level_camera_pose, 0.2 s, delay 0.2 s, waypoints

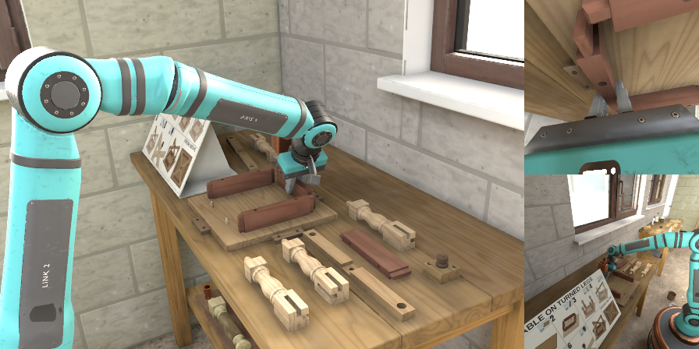R 44 530 1173, -21 86 46, -91 0 -42, 16. Base. Camera 570, -3 39 92, 100 7 0
R511632543479586546409500458016 B500500500

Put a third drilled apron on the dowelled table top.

R511633544478587545410500457025
